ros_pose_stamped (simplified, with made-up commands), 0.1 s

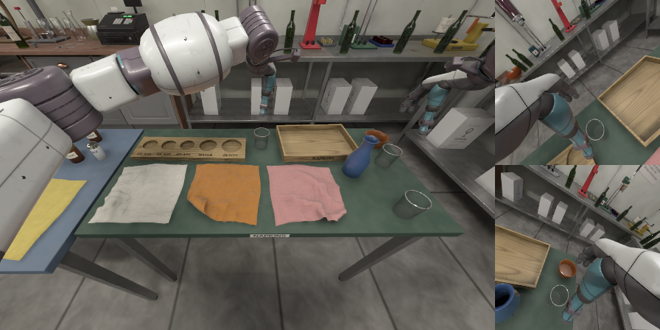R 744 -544 1030, 0 0 -100, 97 -24 0, 112, tips 21 -10 153, 34 121 155, 9 125 154. L 852 -63 1027, -1 0 -100, -98 18 1, 112, tips 22 10 153, 34 -121 155, 9 -125 154. Base. Head 0 46. Camera 233 0 1335, 70 0 -72, 0 -100 0
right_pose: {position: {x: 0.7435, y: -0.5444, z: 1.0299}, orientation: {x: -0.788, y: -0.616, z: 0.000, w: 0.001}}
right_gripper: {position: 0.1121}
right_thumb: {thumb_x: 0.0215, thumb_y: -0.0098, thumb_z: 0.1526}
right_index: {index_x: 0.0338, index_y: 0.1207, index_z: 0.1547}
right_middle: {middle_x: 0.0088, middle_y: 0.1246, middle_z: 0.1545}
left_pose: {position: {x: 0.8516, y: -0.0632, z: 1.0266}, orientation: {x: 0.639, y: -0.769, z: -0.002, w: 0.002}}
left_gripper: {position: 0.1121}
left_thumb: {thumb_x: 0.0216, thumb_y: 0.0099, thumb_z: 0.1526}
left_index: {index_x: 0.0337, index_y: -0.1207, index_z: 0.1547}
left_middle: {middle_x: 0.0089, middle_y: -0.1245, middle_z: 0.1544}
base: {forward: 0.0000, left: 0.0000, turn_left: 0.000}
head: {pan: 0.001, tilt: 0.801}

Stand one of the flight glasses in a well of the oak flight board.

right_pose: {position: {x: 0.7435, y: -0.5444, z: 0.9739}, orientation: {x: -0.788, y: -0.616, z: -0.001, w: 0.001}}
right_gripper: {position: 0.0959}
right_thumb: {thumb_x: 0.0215, thumb_y: 0.0012, thumb_z: 0.1536}
right_index: {index_x: 0.0338, index_y: 0.1167, index_z: 0.1547}
right_middle: {middle_x: 0.0088, middle_y: 0.1146, middle_z: 0.1545}
left_pose: {position: {x: 0.8517, y: -0.0634, z: 0.9706}, orientation: {x: 0.639, y: -0.769, z: 0.001, w: 0.005}}
left_gripper: {position: 0.0975}
left_thumb: {thumb_x: 0.0216, thumb_y: -0.0011, thumb_z: 0.1536}
left_index: {index_x: 0.0337, index_y: -0.1167, index_z: 0.1547}
left_middle: {middle_x: 0.0089, middle_y: -0.1195, middle_z: 0.1544}
base: {forward: -0.0002, left: 0.0000, turn_left: 0.000}
